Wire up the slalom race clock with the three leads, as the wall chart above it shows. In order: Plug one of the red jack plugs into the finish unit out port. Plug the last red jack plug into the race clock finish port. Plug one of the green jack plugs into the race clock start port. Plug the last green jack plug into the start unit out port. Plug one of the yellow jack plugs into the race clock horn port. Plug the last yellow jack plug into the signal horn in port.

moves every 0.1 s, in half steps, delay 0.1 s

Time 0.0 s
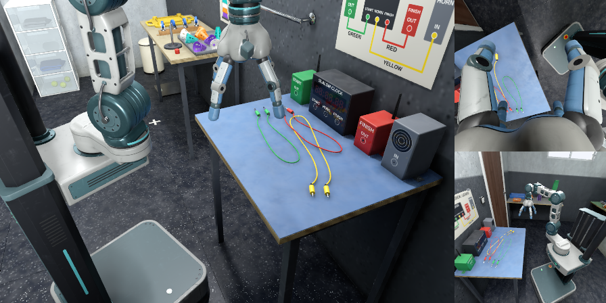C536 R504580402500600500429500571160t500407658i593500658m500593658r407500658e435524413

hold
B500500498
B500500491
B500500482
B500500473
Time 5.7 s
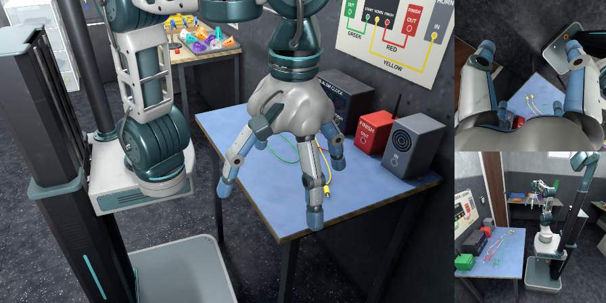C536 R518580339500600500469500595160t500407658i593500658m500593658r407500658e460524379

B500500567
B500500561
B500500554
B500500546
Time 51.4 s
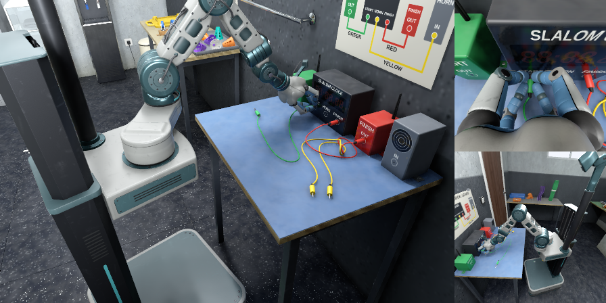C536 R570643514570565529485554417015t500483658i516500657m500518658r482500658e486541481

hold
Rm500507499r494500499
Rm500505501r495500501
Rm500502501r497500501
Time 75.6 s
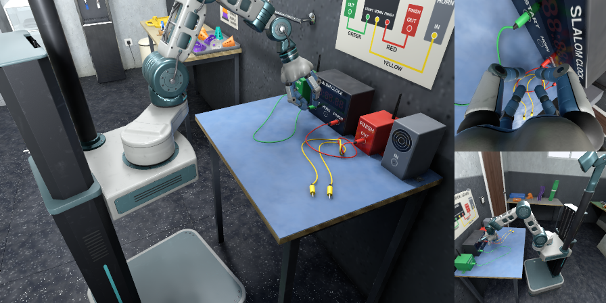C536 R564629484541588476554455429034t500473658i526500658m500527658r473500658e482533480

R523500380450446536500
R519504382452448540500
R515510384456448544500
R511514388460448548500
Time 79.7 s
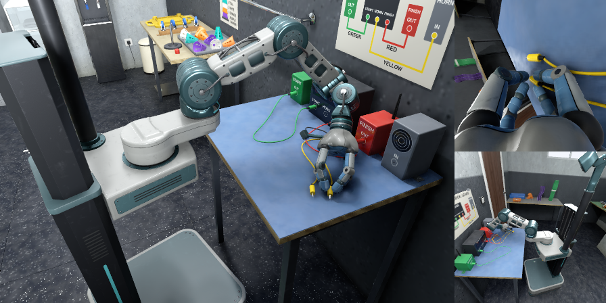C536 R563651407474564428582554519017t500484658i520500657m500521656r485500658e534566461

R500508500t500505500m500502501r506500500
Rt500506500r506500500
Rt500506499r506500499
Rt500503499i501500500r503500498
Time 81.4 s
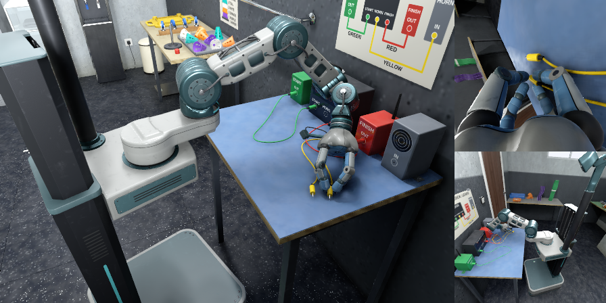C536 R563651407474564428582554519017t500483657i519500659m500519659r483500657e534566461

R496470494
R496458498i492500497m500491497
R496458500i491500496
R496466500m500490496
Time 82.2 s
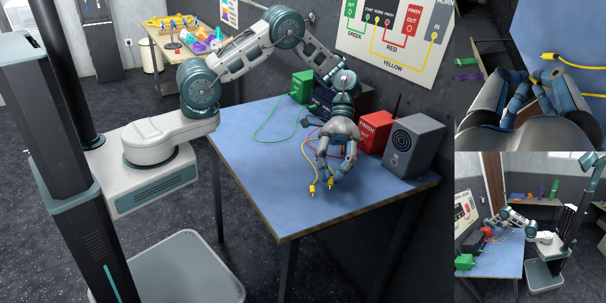C536 R562641407474564428582554519017t500483657i520500659m500519659r483500657e531559460

R498500504500498500500i488500494m500488494
R498500516500488500500m500488494
R498498530500476500500i487500494m500487493
R496498548500464500500
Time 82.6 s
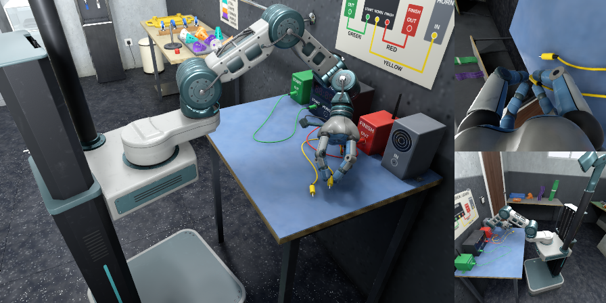C536 R562641408476564427581554522017t500483657i519500658m500519659r483500657e530558462

R494498562500454500500i486500493m500486493
R492498572500446500500
R492498576500444498500i485500493e428460552
R492498576500444500500m500485493e428464546
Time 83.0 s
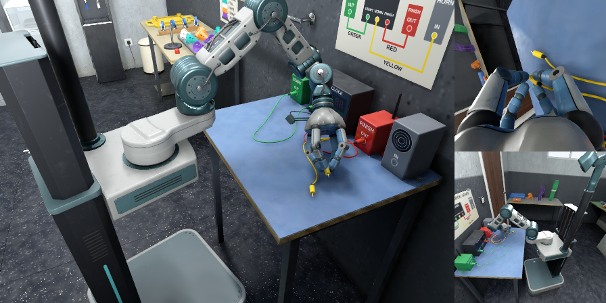C536 R561641422505564423567555550017t500483657i519500658m500519658r483500657e515547474

R492496576500444500500i485500493m500485492
R494496572500444500500i484500492m500484492
R494498572502444500500
R494498572502444500500i483500492
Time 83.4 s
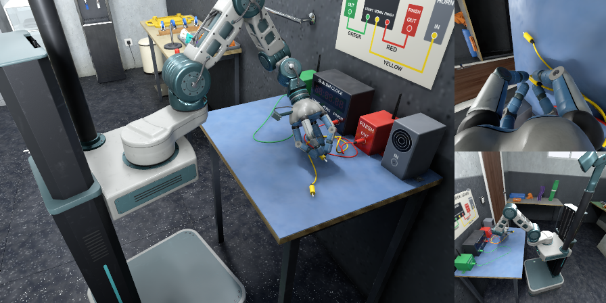C536 R561640438536564432541554573017t500483657i519500658m500519658r483500657e502541481

R494498572500442500500m500483492
R496498572500442500500m500483491
R496498572500444500500i482500491m500482491
R494498570500444500500e462482496
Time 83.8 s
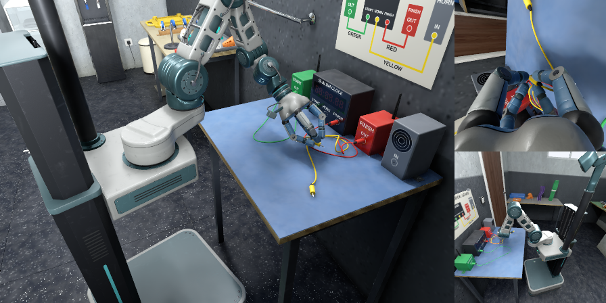C536 R561640455561564454507554584017t500483657i519500658m500519658r483500657e493536482

R494498570500444500500i481500491e464482490
R496496570500444500500m500481490e470482480
R498498570502442502500e474484468
R498500568502442502500i480500490m500480490e476486460
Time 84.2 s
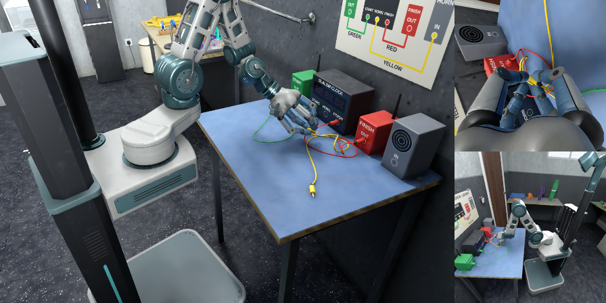C536 R560639469574564478476555580017t500483657i519500658m500519658r483500657e487533481

R496498568502442500500e482490456
R500496568500444500500e496490456
R504496566502446500500i479500489m500479489e512496456
R512504558502454500500e534504464
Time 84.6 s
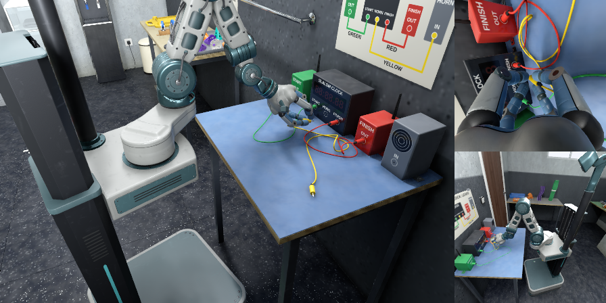C536 R560639485576564510445555563017t500483657i519500658m500519658r483500657e483531473

R522510546502468500500e544512480
R530520530502482502500i478500488m500478488
R528520516
R516512506m500477488
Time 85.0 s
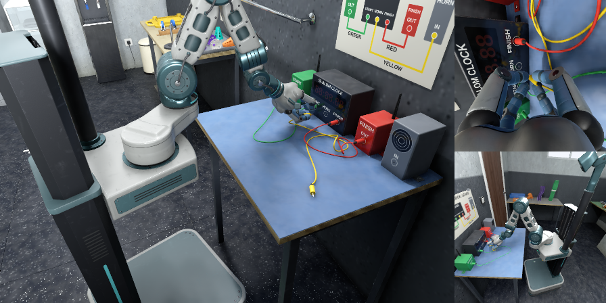C536 R564642496571564528431554548017t500483657i519500658m500519658r483500657e492534469

Ri477500488
hold
Ri477500487m500476487
Ri476500487
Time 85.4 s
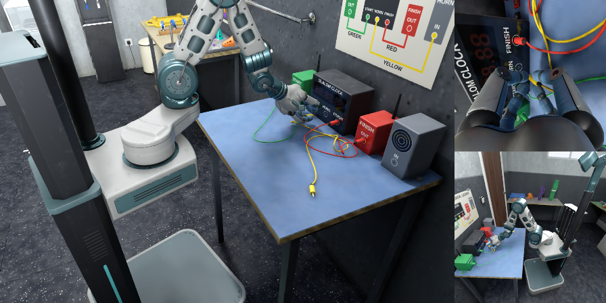C536 R566643496571564529431554549016t500483657i519500658m500519658r483500657e493534469

R504500500
R516500502
R526500502i476500486m500475486
R530500502i475500486
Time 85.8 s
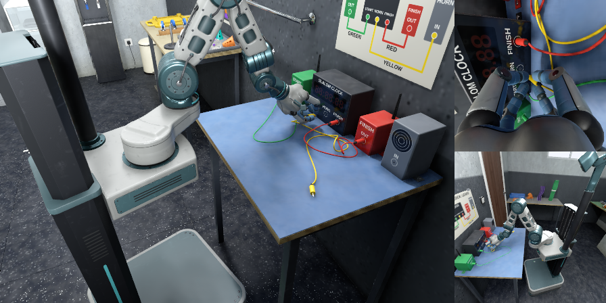C536 R569643496571564529431554548016t500483657i519500658m500519658r483500657e495535469

R530500502
R524500502m500474486
R518500502i474500485
R514500504m500474485
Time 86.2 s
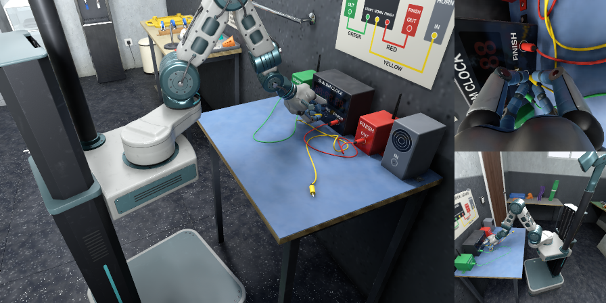C536 R574643497571565529431554549016t500483657i518500658m500518658r483500657e497536469

R512500506m500473485
R512500506
R512498506500500498500i473500484
Rm500473484
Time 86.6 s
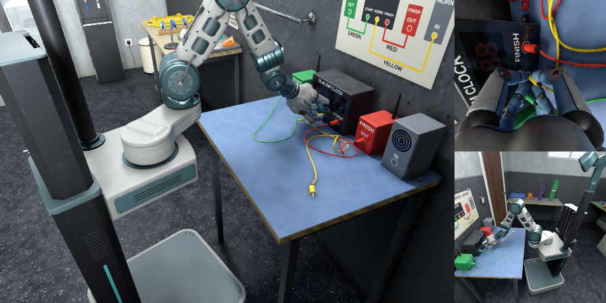C536 R575643497570565529431554548016t500483657i518500658m500518658r483500657e498537469

hold
Ri472500484m500472484
hold
R510500502i472500483m500472483
R502500502
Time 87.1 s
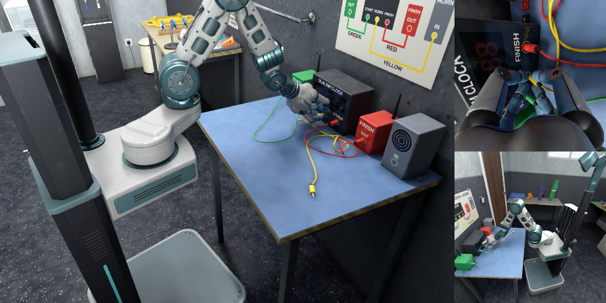C536 R575643497570565528431554548016t500483657i518500658m500518658r483500657e498537469

R494498498i471500483m500471483
R488500496
R482500492m500471482
R482500492i471500482
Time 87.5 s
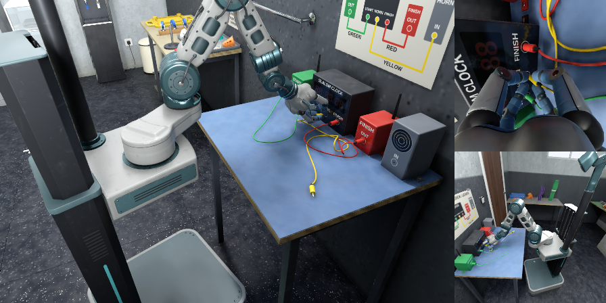C536 R573643496571564529431554548016t500483657i518500658m500518658r483500657e497536469

R484500494i470500482m500470482
R490500496
Rm500470481
Ri470500481
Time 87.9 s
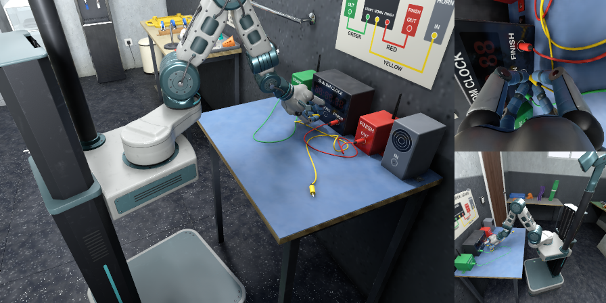C536 R571643495571564529431554549016t500483657i518500658m500518658r483500657e496535468

Ri469500481m500469481
R504500500
R510502504m500469480
R516502508
R514500508i468500480
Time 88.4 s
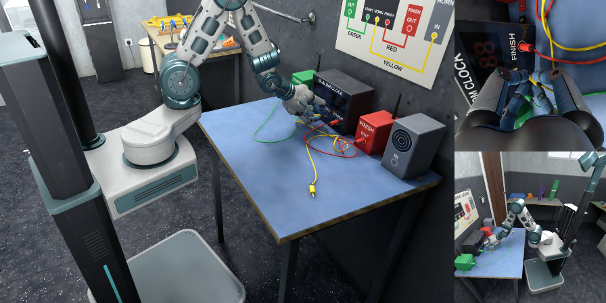C536 R573643496571564529431554548016t500483657i518500658m500518658r483500657e497536469

R512500504m500468480
R510500504
R510500504m500468479
R510500506i468500479
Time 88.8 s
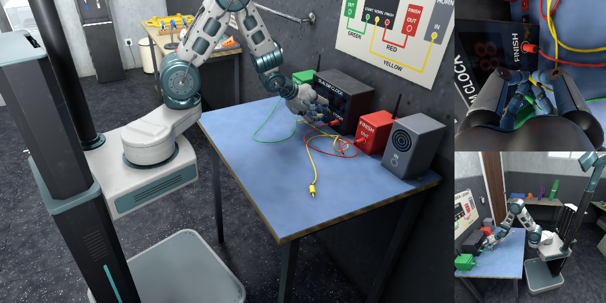C536 R575643497571564529431554548016t500483657i518500658m500518658r483500657e498537469

R512498504i467500479
Rm500467479
hold
R510500504m500467478
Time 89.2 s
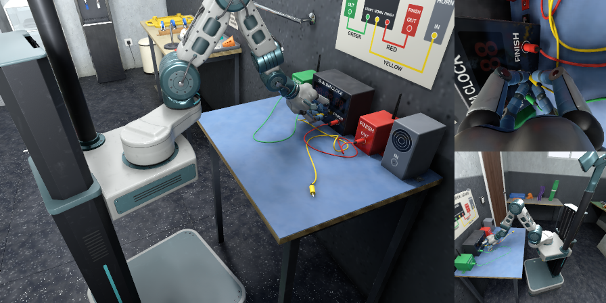C536 R575643497570565528431554548016t500483657i518500658m500518658r483500657e498537469

Ri466500478
Ri496500497m500498497
Ri506500499m500506499
hold
Ri506500499m500506499
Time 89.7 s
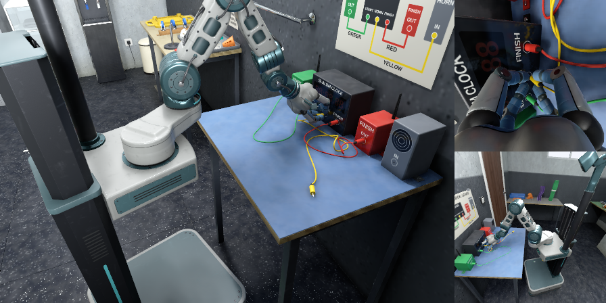C536 R576643498571564529431554548020t500483657i522500657m500523657r483500657e499537470

Ri507500500m500506500
Ri503500501m500503501
hold
hold
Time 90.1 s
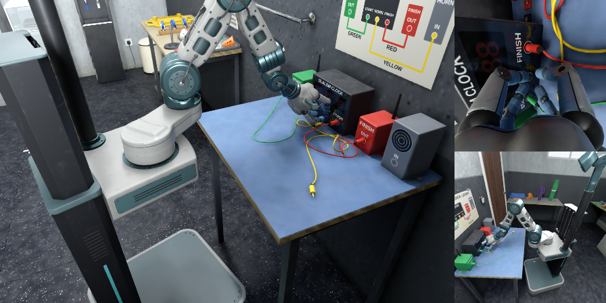C536 R577643498571564529431554548025t500483657i527500658m500527658r483500657e499537470

Ri499500500m500499500
hold
hold
R486500494t500491500r490500500
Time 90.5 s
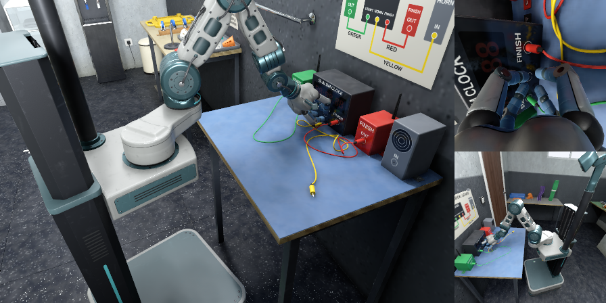C536 R577643498571564529431554548024t500483657i527500658m500527658r483500657e499537470

R472498488
R462492484t500492500
R454484482
R444476478
